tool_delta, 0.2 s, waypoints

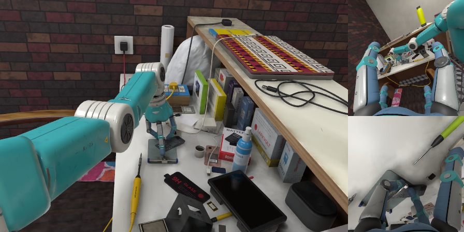R 1 508 728, 22 98 0, 98 -22 1, 12, tips 0 -12 123, 96 0 109, 0 14 124, -94 0 111. L -565 202 393, 97 7 22, 23 -31 -92, 126, tips 0 73 123, 73 0 123, 0 -73 123, -73 0 123. Camera 528, 3 51 86, 100 -7 0

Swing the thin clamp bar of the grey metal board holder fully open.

R500500500500500501498t500501501i500500500m500497500r498500498 L500500500
